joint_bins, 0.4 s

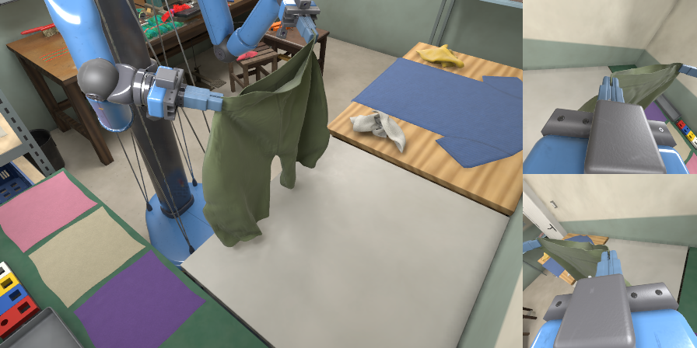R joints 25 9 133 59 -83 -23, 546 -228 665, 80 56 -23, 54 -83 -16, 3. L joints 7 6 136 44 -76 -16, 550 124 664, 78 -58 -23, -56 -81 16, 3. Torso joints 831. Base. Camera 968 -620 1047, -43 54 -72, 80 60 -3

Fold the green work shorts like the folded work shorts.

127 120 109 128 138 110 0 126 120 109 131 142 113 0 128 128 128 128
